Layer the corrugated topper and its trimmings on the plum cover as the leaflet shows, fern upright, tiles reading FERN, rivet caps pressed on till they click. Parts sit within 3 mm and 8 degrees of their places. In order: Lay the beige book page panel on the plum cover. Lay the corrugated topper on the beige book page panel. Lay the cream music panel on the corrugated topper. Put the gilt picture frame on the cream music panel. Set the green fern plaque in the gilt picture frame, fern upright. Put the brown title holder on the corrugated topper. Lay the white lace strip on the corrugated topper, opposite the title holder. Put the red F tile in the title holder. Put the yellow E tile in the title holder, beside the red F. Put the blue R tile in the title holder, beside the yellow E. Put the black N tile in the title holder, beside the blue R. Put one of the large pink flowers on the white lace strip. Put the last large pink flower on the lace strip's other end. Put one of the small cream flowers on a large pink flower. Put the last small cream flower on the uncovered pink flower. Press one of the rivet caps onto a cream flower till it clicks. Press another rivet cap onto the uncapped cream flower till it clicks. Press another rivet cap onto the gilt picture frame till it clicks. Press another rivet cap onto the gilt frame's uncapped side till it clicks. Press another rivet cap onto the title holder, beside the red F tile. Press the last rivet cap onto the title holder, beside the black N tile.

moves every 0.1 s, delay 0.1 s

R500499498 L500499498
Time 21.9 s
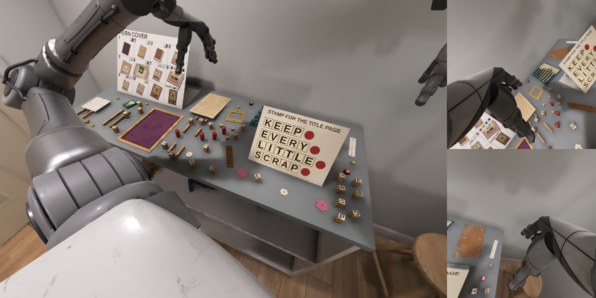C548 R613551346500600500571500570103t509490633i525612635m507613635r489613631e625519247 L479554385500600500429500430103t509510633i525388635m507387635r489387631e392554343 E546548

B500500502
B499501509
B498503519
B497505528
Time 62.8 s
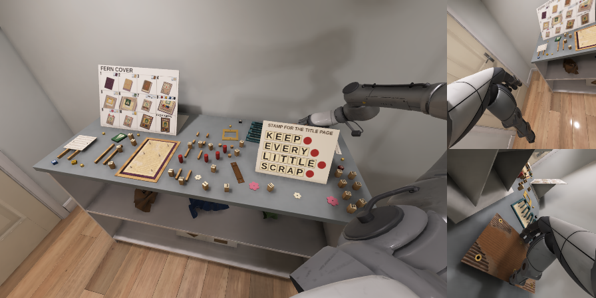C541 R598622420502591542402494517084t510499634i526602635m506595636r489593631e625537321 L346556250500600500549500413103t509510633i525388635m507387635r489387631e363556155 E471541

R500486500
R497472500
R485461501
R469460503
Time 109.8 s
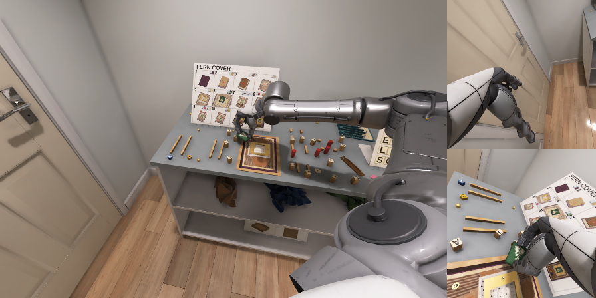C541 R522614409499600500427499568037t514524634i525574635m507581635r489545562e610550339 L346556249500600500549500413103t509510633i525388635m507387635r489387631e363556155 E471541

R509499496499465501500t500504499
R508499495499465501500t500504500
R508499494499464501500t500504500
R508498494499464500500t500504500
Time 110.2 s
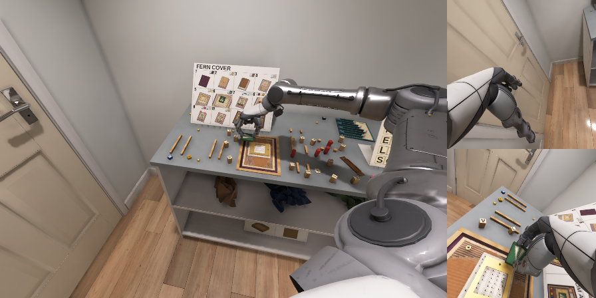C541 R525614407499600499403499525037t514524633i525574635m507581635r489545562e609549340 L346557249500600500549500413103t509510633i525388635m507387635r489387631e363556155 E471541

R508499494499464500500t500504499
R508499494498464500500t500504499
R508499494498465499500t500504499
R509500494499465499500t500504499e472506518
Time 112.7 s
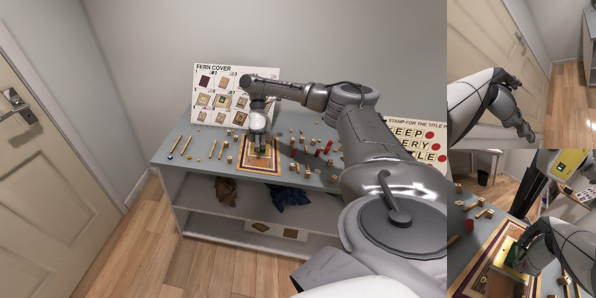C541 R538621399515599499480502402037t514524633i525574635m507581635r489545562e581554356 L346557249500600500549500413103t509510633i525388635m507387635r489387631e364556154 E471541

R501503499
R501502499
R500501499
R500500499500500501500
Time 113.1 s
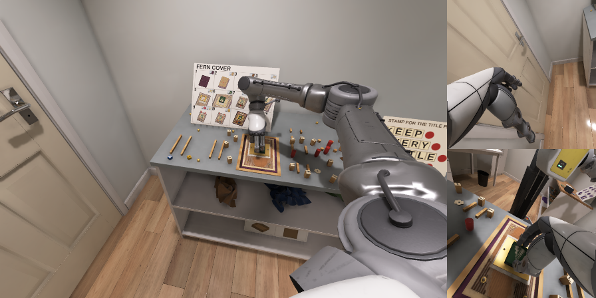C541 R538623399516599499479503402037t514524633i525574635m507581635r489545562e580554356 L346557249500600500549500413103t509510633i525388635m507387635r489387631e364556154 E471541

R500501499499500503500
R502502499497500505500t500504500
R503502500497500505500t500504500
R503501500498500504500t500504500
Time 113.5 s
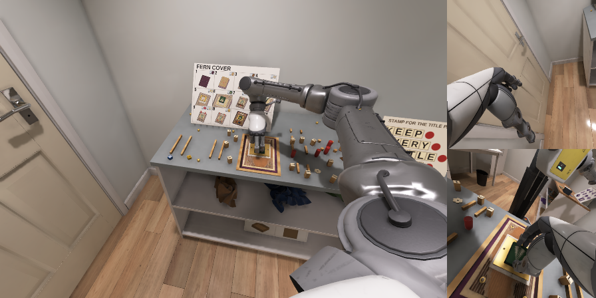C541 R538623399512599497479500402037t514524633i525574635m507581635r489545562e580555356 L346557249500600500549500413103t509510633i525388635m507387635r489387631e364556154 E471541

Rt500504499
Rt500504499
Rt500504499
Rt500504499
Rt500504499
Rt499500500i501504501m500499500r500500502
Rt498493501i501511501m500505500r500499506
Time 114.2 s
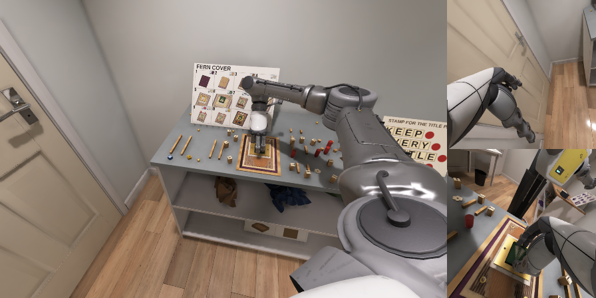C541 R539624399508600496479497402037t514524633i525574635m507581635r489545562e581556356 L346557249500600500549500413103t509510633i525388635m507387635r489387631e364556154 E471541

Rt498488500i501514500m500509500
Rt498487500i500511500r500499506
Rt498490500r500499504
Rt499497500
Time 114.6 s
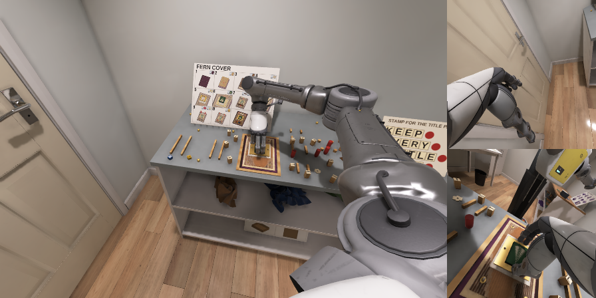C541 R539624399508600496479497402058t513514634i526588635m507589635r489544569e581556356 L346557249500600500549500413103t509510633i525388635m507387635r489387631e364556154 E471541

hold
hold
R500497499t500501500
R500494500
R501490500
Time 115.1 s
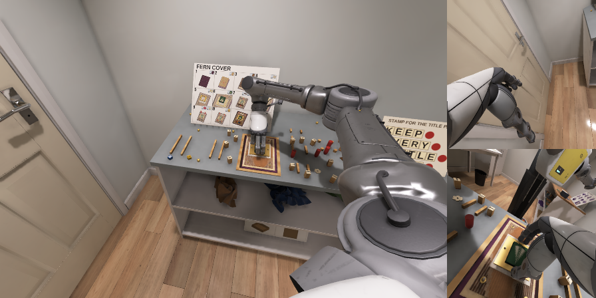C541 R539623399508600496479497402062t512511634i526590636m507590635r489543571e581556356 L346557249500600500549500413103t509510633i525388635m507387635r489387631e364556154 E471541

R502487498
R504483492
R508480485
R516478472
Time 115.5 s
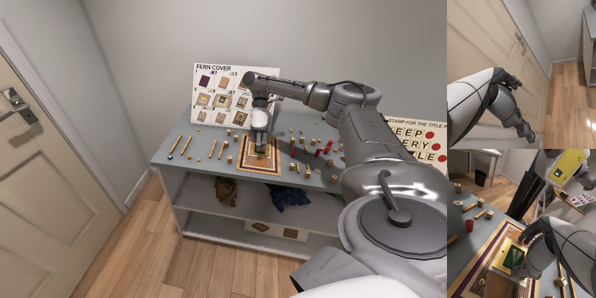C541 R540617397509600496480498402062t512511634i526590636m507590635r489543571e585552354 L346557249500600500549500413103t509510633i525388635m507387635r489387631e364556154 E471541

R523477461e540478479
R524479459e539476476
R519483465e529480480
R511491480
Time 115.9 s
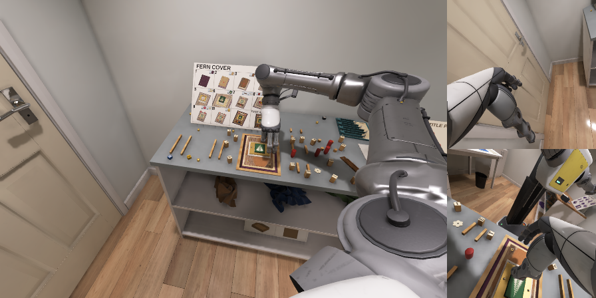C541 R547609384509600497480499402062t512512634i526590636m507590635r489543571e598544348 L346556249500600500549500413103t509510633i525388635m507387635r489387631e363556155 E471541

R504497492
hold
hold
hold
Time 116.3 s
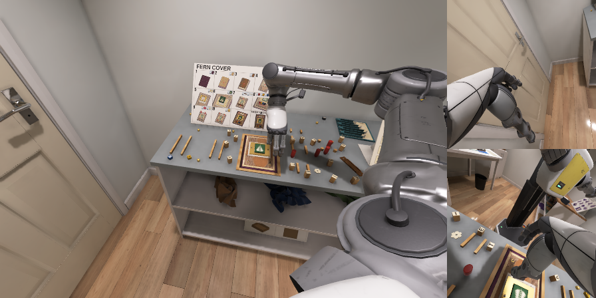C541 R549607379509600496479498402062t512512634i526590636m507590635r489543571e602541344 L346557250500600500549499413103t509510633i525388635m507387635r489387631e364556154 E471541

B499497494
B496491483
B493484470
B490478458
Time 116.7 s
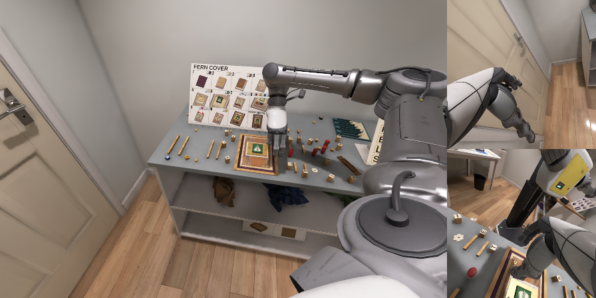C541 R550607379509600496479498402062t512512634i526590636m507590635r489543571e604541345 L346557249501600500549500413103t509510633i525388635m507387635r489387631e365556155 E471541

B488472447
R503500500 B485468438
B483464431
B481462426
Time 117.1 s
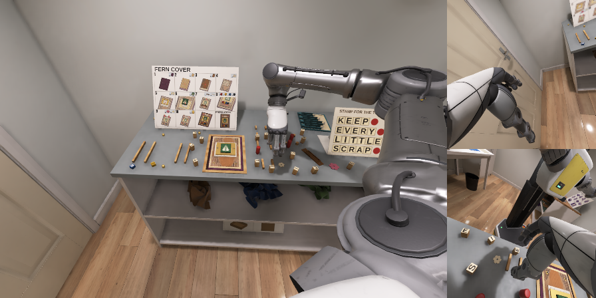C541 R550607379509600496479497402062t512512634i526590636m507590635r489543571e608541342 L346557249500600500549499413103t509510633i525388635m507387635r489387631e364556158 E471541

B480460421
B480459419
B480459421
B481460423
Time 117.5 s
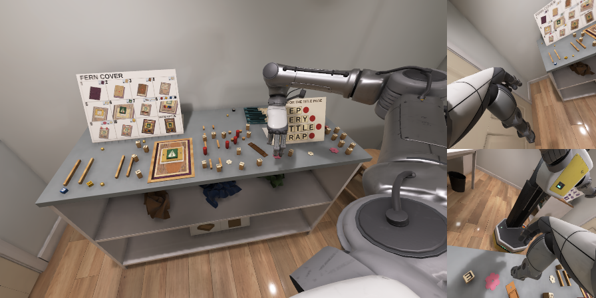C541 R550607379508600496479497402062t512512634i526590636m507590635r489543571e602541344 L346557249500600500549499413103t509510633i525388635m507387635r489387631e363556154 E471541

B482464429
B484467435
B487472444
B490477455
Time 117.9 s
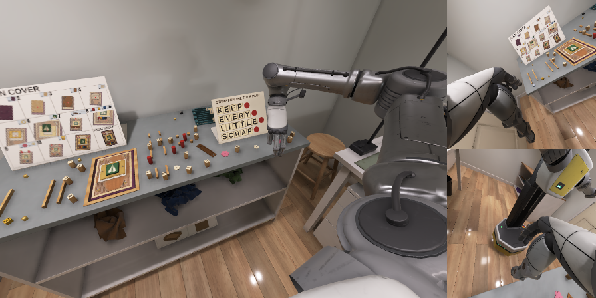C541 R550608379508600496479497402062t512512634i526590636m507590635r489543571e602541344 L346556249500600499549499413103t509510633i525388635m507387635r489387631e363556154 E471541

B492483467
B495489479
hold
hold
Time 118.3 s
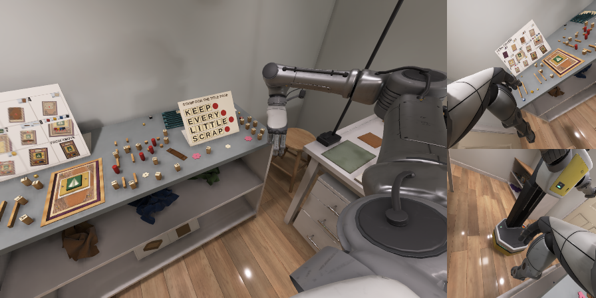C541 R549608379508600496479497402062t512512634i526590636m507590635r489543571e601541344 L345556249500600499549499413103t509510633i525388635m507387635r489387631e363556154 E471541

hold
hold
hold
hold
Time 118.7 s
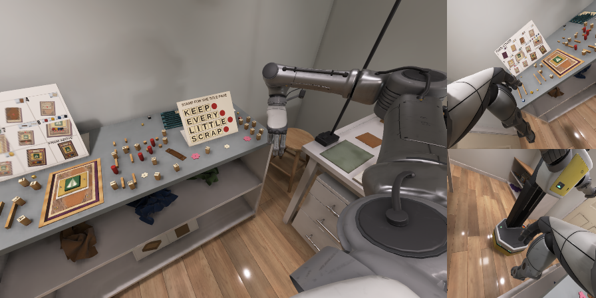C541 R550607379509600496479497402062t512512634i526590636m507590635r489543571e603541345 L346557249500600500549500413103t509510633i525388635m507387635r489387631e364556155 E471541

hold
hold
E503500
E521500
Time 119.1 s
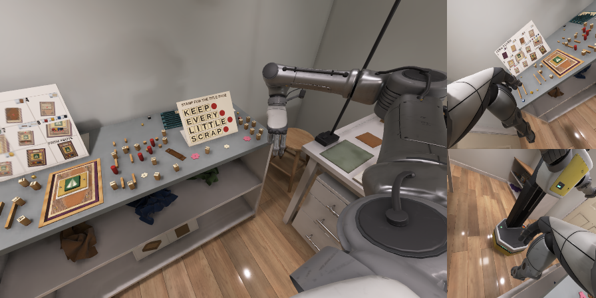C541 R550607379508600496479497402062t512512634i526590636m507590635r489543571e602541345 L346557249500600500549500413103t509510633i525388635m507387635r489387631e364556154 E471541

E551500
E585500
E608500
E614500
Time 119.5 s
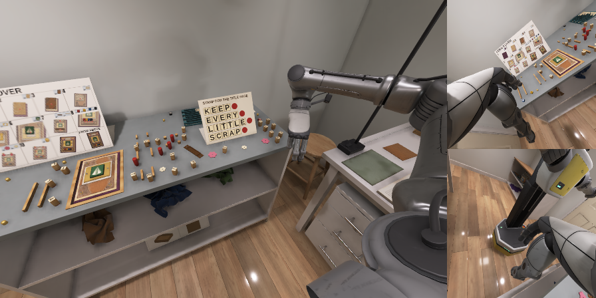C541 R573607369508600494464497407062t512512634i526590636m507590635r489543571e620541326 L351557274500600500534500406103t509510633i525388635m507387635r489387631e353556178 E481541

E599500
E567500
hold
hold
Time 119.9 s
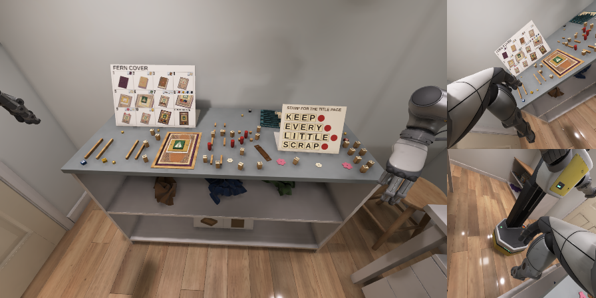C541 R625607326505600492428497430062t512512634i526590636m507590635r489543571e649541267 L383557332500600500492500400103t509510633i525388635m507387635r489387631e345556244 E505541

hold
hold
hold
hold
R500489499501501500500
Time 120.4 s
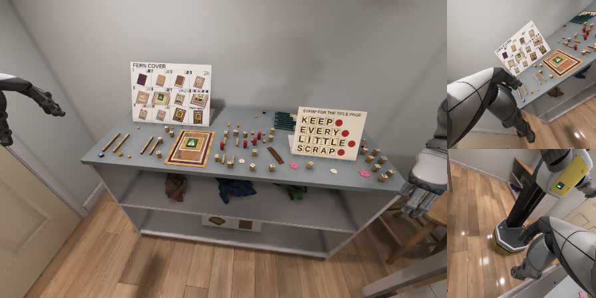C541 R629607320504600491425497434062t512512634i526590636m507590635r489543571e651541260 L388557338500600500487500401103t509510633i525388635m507387635r489387631e345556251 E508541

R498478500502501501500
R491469504504503502500
R482468509506504503500
R476477513505504502500
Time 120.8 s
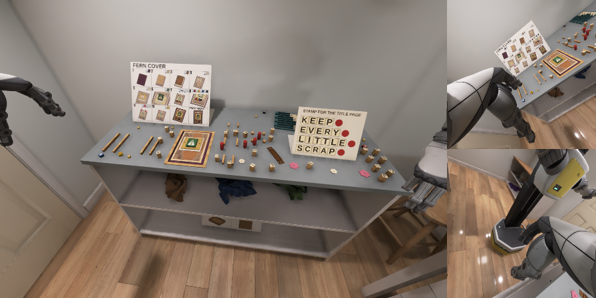C541 R628600320503600494424499436062t512512634i526590636m507590635r489543571e651538258 L388557338500600500487500401103t509510633i525388635m507387635r489387631e345556251 E508541

R474489514503503502500
R483497510502502501500
R494499503
hold
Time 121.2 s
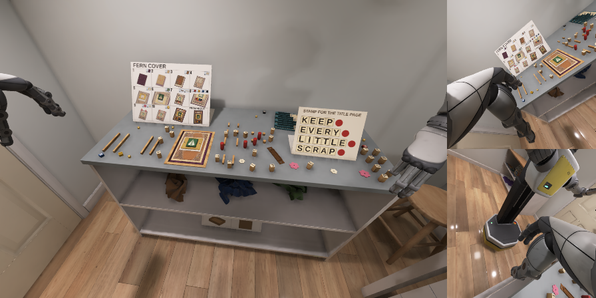C541 R619594326501600500421500439062t512512634i526590636m507590635r489543571e650537261 L388557338500600500487500401103t509510633i525388635m507387635r489387631e346556251 E508541

R500499498500500501500
hold
hold
Li499500500m500507500r500502500
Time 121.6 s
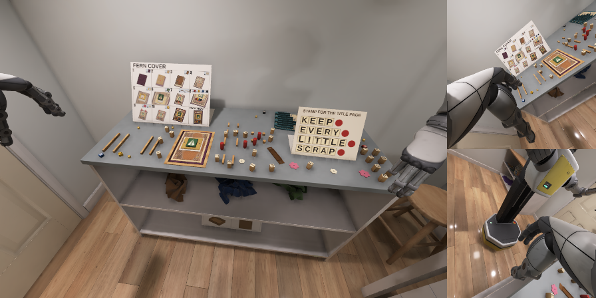C541 R618594326500600500421500439062t512512634i526590636m507590635r489543571e650537261 L388557338500600500487500401103t509510633i525388635m507387635r489387631e345556251 E508541

Li496500500m499528494r499521500
Li493500500m499554474r499555485
Li493500500m500554451r500562458
Lm501532458r501542444
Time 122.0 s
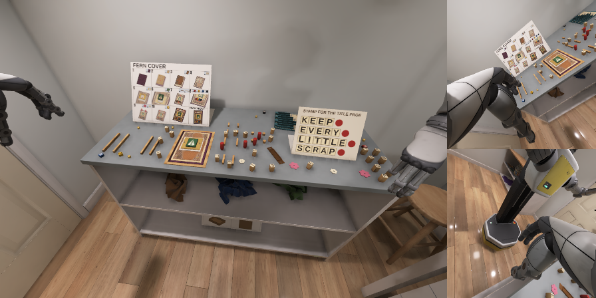C541 R618594326500600500421500439062t512512634i526590636m507590635r489543571e650537261 L388557338500600500487500401083t509510633i519388635m506433618r487430624e345556251 E508541

Lm501510474r502514459
Lm501501491
Lm500500495r500500495
Lm500500498r500500498
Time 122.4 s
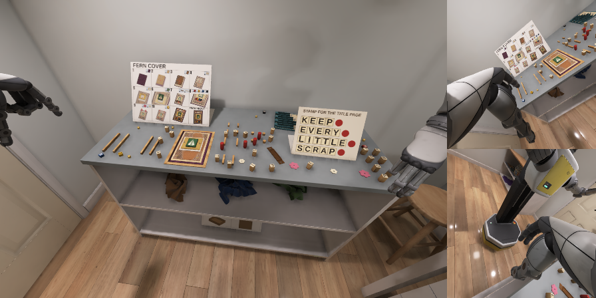C541 R618594326500600500421500439062t512512634i526590636m507590635r489543571e650537261 L388557338500600500487500401073t509510633i517388634m507453582r489457573e346556251 E508541

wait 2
L500500499
L500501501500500498500
L499504505500501496500e501507504
L499507509500501494500e502514509
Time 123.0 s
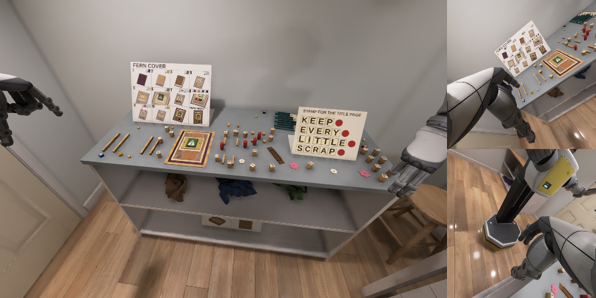C541 R618594326500600500421500439062t512512634i526590636m507590635r489543571e650537261 L388557339502600500487500401073t509510633i517388634m507453580r489457572e346558252 E508541

L500510513500502492500e503518512
L502513517500503490500e504520514
L504515521500503488500e506524517
L509519526499504487500e508527522
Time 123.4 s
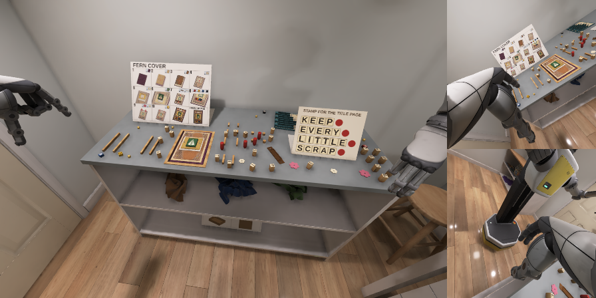C541 R618593326500600500421500439062t512512634i526590636m507590635r489543571e650537261 L389561344512599499484501401073t509510633i517388634m507453580r489457572e347563255 E508541

L515521531499506486500e512529530
L522523536500507485500e516531536
L531524540500509484500e520532540
L542524543500510484500e525530546
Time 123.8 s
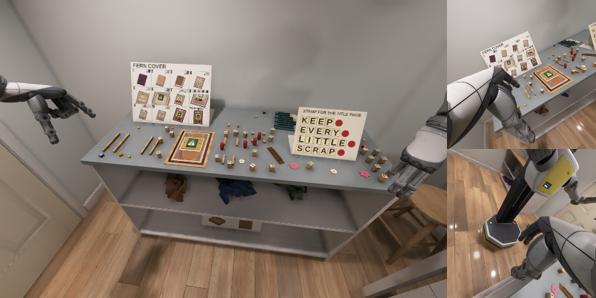C541 R618594326500600500421500439062t512512634i526590636m507590635r489543571e650537261 L395570357531595495476503403073t509510633i516388634m507453580r489457571e351575267 E508541

L553522546500512485500e530526551
L565520547500513486500
L577517546500514488500
L589513543500516490500e548508561
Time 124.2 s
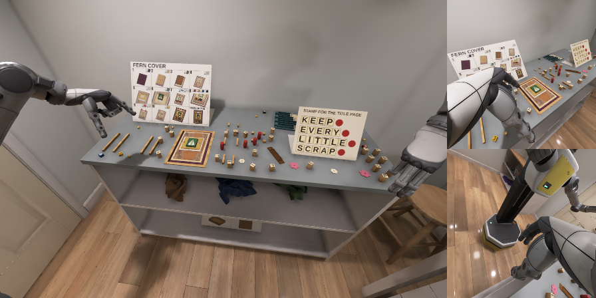C541 R618593326500600500421500439062t512512634i526590636m507590635r489543571e650537260 L417579376550586486461507408073t509510633i516388634m507453580r489457571e363585288 E508541

L598508538501517492500e552499560
L604503532502517494500e556492559
L608500524503516497500e560485556
L609496516504516500500e563478551
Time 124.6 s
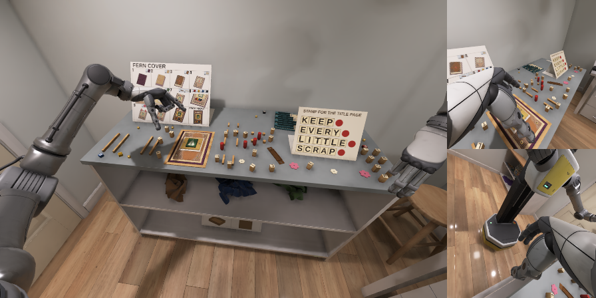C541 R618594326500600500421500439062t512512634i526590636m507590635r489543571e650537260 L456584392554579471440512421073t509510633i516388634m507453580r489457571e384585313 E508541

L607494509505516503500e565470546
L602493502507515505500e565467539
L594492497508513507500e564463532
L585492493510512508500e561460525
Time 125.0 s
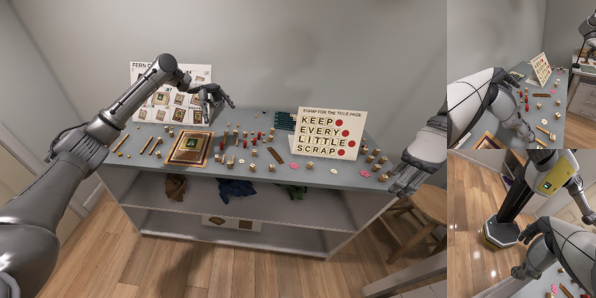C541 R618594325500600500421500439062t512512634i526590636m507590635r489543571e650537259 L500583397543583463422513439073t509510633i516388634m507453580r489457571e410573333 E508541

L576492491511511508500e558458519
L565492491511509509500e555462512
L555492491511508509500e551463507
L546492492512507508500e544466503
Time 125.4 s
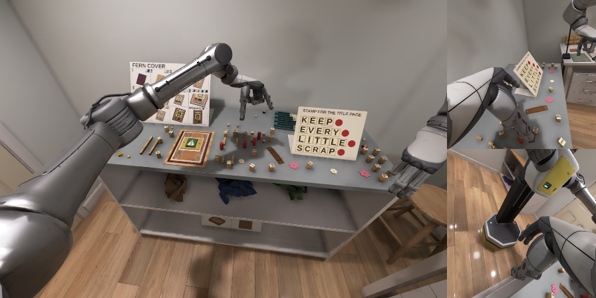C541 R618594325500600500421500439062t512512634i526590636m507590635r489543571e649537260 L532580395525591468411509455073t509510633i516388634m507453580r489457571e434557342 E508541

L537492494511505507500e539470500
Re499500503 L529492495510504507500e534474497
L523492496509503506500e528479496
L516493497507503504500e522484496
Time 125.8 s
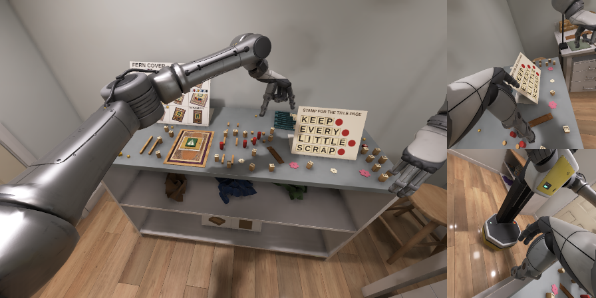C541 R618593325500600500421500439062t512512634i526590636m507590635r489543571e649536260 L548578394512597480407504464073t509510633i516388634m507453580r489457571e449543342 E508541

L509496498505502502500e516491498
L505497498503501501500
hold
hold
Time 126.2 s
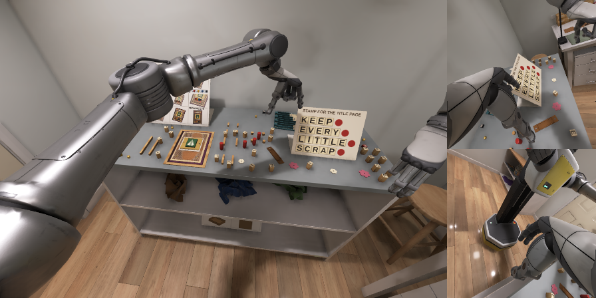C541 R618594326500600500421500439062t512512634i526590636m507590635r489543571e649536260 L553577394507599487406502467073t509510633i516388634m507453580r489457571e455538341 E508541

hold
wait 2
L498498498
L497497497
hold
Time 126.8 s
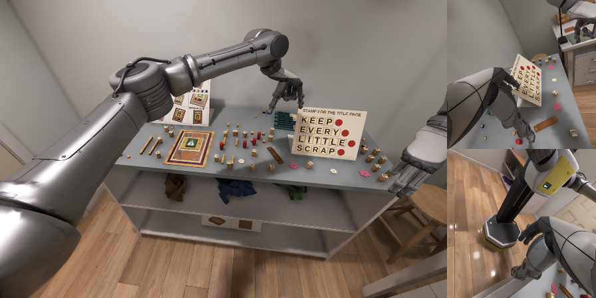C541 R618594325500600500421500439062t512512634i526590636m507590635r489543571e649536260 L553576394507599488406502467073t509510633i516388634m507453580r489457571e455538341 E508541

hold
hold
hold
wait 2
L499512499t501497501i500504501
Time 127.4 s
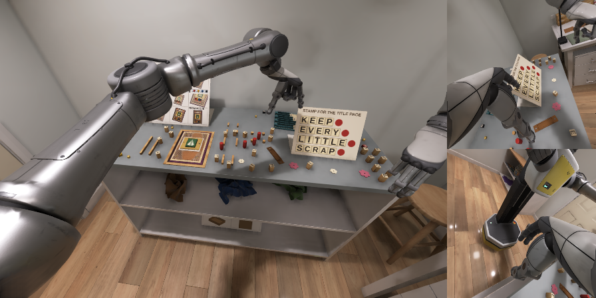C541 R618594325500600500421500439062t512512634i526590636m507590635r489543571e649536260 L553576393507599488406502467073t509510633i516388634m507453580r489457571e454538341 E508541

L499526499t501494501i500509502
L499543499t502491501i500512501
L499554499t502490500i500512500e500530500
L499562499t502491500i500510498e503535499
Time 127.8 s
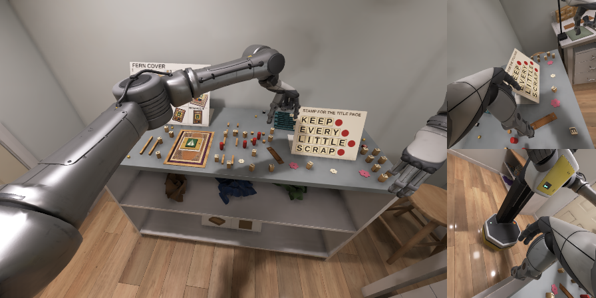C541 R618594326500600500421500439062t512512634i526590636m507590635r489543571e649536260 L553589393507599487406502467059t510502634i517399636m507453580r489457571e454544342 E508541

L499562499t502491498i500510494e504535497
L499556498t502491495i500510492
L498547498t503490492i500509491
L498533498t502490490i500509494
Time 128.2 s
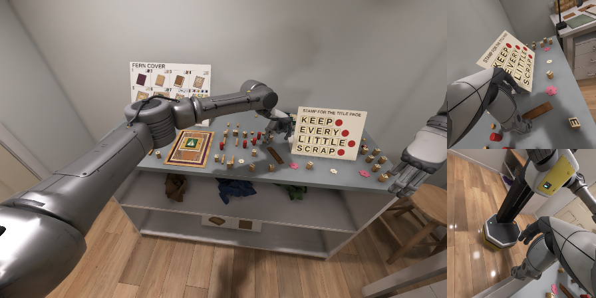C541 R618594325500600500421500439062t512512634i526590636m507590635r489543571e649536260 L553614393507599487406502467039t512489631i517414628m507453580r489457571e454558341 E508541

L498521498t502490493i500504497
L499510499t502491496i500503499
L499504499t500496500
Lt499499504i501509498m500500499r500500499
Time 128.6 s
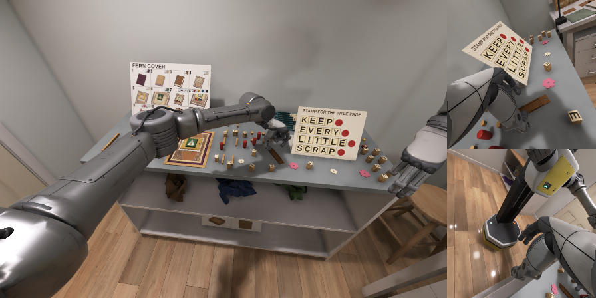C541 R618594325500600500421500439062t512512634i526590636m507590635r489543571e649536260 L553623393507599487406502467024t515477622i517420624m507453580r489457571e455564340 E508541

Lt499506502i500501500m500501500r500499500
Lt500502498i500501500m500500501r500499500
Lt500500497m500500501r500500501
Lt501497498
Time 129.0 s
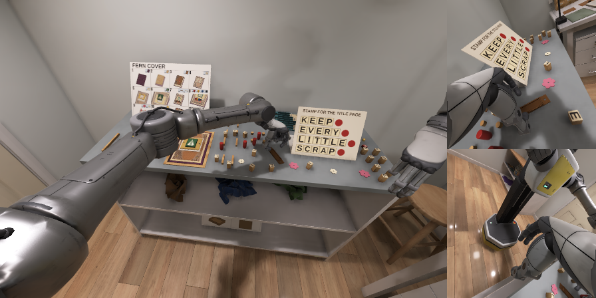C541 R618594325500600500421500439062t512512634i526590636m507590635r489543571e649536260 L553623393507599488406502467024t515479622i517424623m507453581r489456572e455564340 E508541

Lt501496499
Lt501490498i502509497m500500498r500500498
Lt500499500i500499500m500500499r500500499
Lt500501501
Li499495502m500500501r500500501
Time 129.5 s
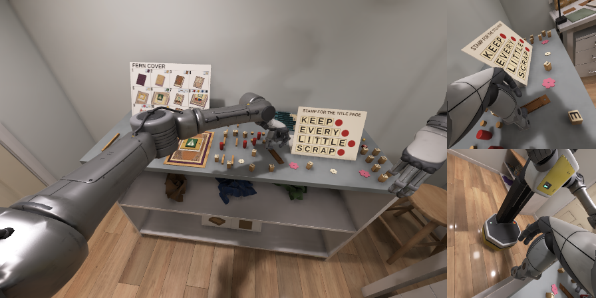C541 R618594325500600500421500439062t512512634i526590636m507590635r489543571e649536260 L553623393507599488406502467018t516474621i518426622m507453579r489456571e455564340 E508541

hold
hold
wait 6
L500509495
L501518491500499501500
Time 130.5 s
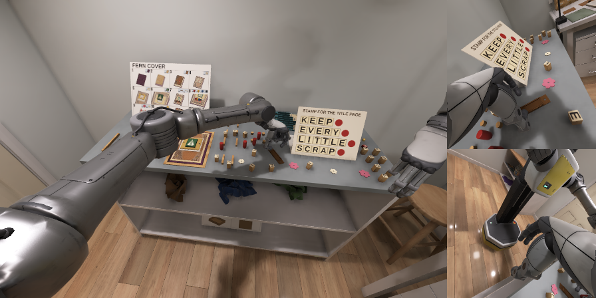C541 R618594325500600500421500439062t512512634i526590636m507590635r489543571e649536260 L553623393507599488406502467021t515476622i517423624m507453580r489456571e455564340 E508541

L500519492
L499512496
L499507497
L499503498
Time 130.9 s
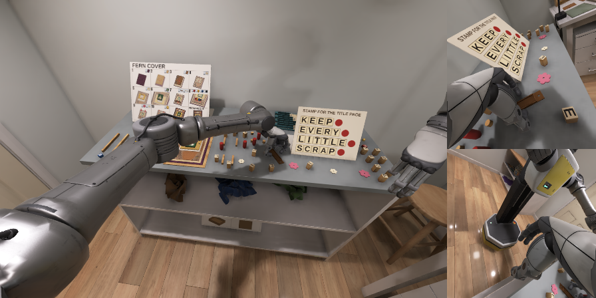C541 R618594325500600500421500439062t512512634i526590636m507590635r489543571e649536260 L554631391506599487406501466021t515476622i517423624m507453580r489456571e456569339 E508541

hold
hold
Lt500498500i500502500
Lt501494500i501505500
Li501505500
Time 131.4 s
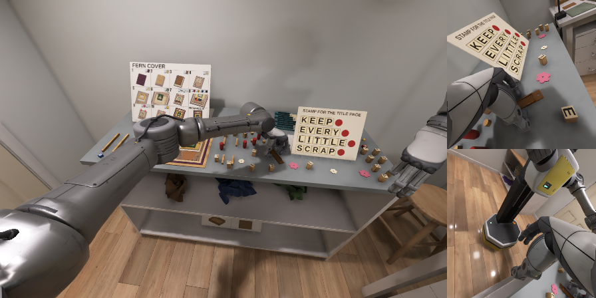C541 R618594325500600500421500439062t512512634i526590636m507590635r489543571e649536260 L554631391506599487406501466020t515475622i517424624m507453580r489456571e456569339 E508541

Lt501495500i501505500
Lt501495500i500505500
Lt501495500i500505500
Lt501495500i500505500
